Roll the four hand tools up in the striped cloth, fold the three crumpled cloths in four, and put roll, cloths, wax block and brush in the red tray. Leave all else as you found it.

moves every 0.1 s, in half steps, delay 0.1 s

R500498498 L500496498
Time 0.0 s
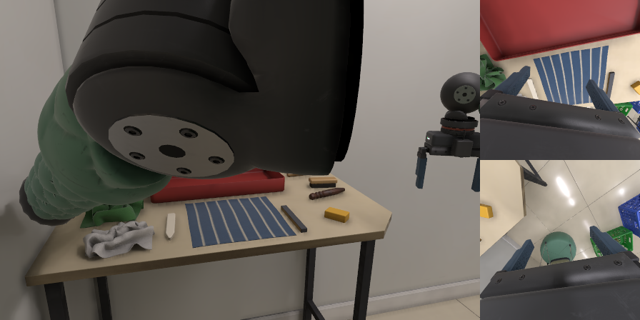C516 R622570438500600500598500482110e723528363 L483565497500600500598500482110e412559405

B502498500
B507494500
B514489500
B520484500
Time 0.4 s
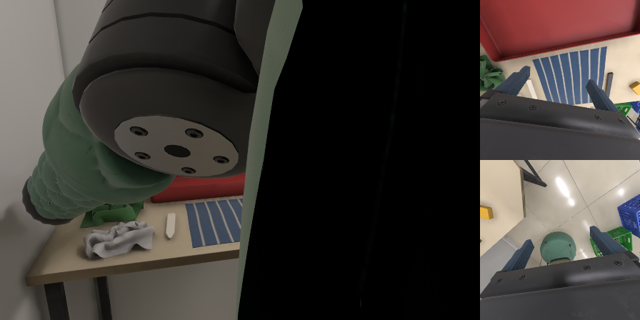C516 R624569440500600500598500482110e726528365 L486565499500600500598500482110e415559408

B525480500
B526479500
B526479500
B523482500
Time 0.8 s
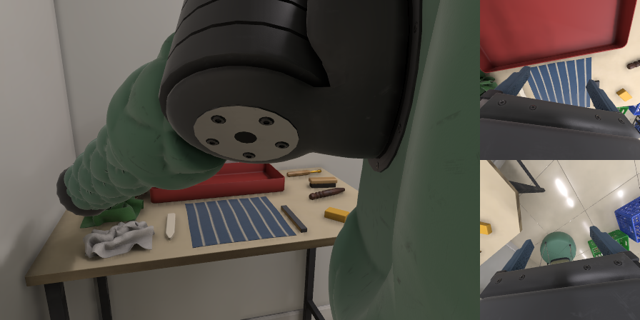C516 R635570449500600500598500482110e734528372 L497565509500600500598500482110e424559415

R497492493 B519485500
B513490500
hold
B503498503
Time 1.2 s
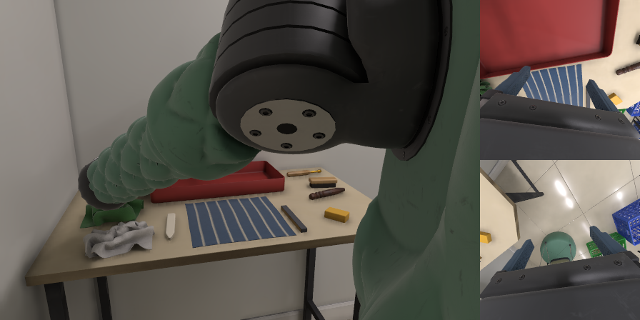C516 R642570455500600500598500482110e742528380 L503565514500600500598500482110e431559422

B506495509
L500500500 B510492517
B514490524
B519487530
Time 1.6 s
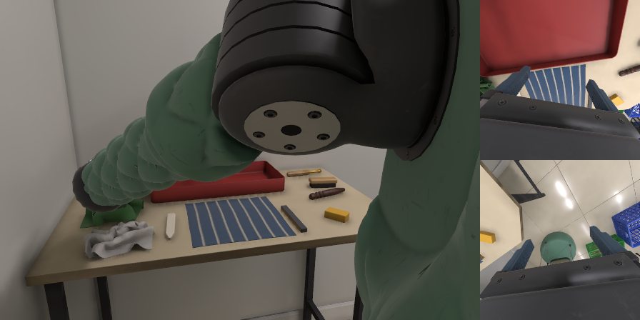C516 R637569461500600500599500487110e742528392 L496565514500600500599500487110e429559419

B523484535
B526482539
B528481544
B530480547
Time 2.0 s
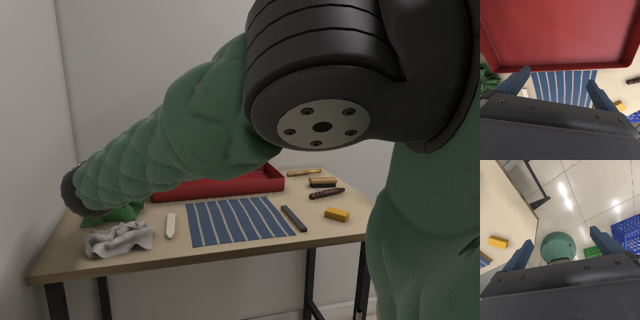C516 R627570479500600500600500499110e739528422 L481565514500600500600500499110e426559411

B532478550
B533478552
B532478550
B532478550
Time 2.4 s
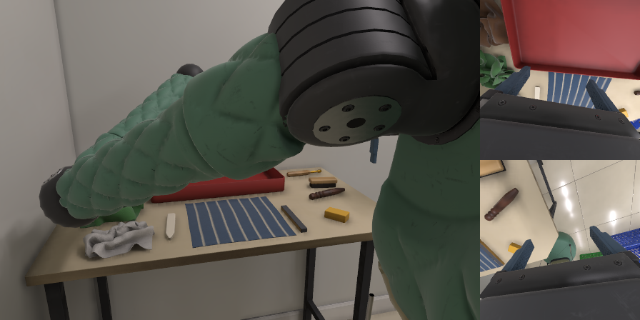C516 R611570499500600500599500514110e730528460 L461565511500600500599500514110e422559400

B531479549
B529480545
B528481543
B525484538
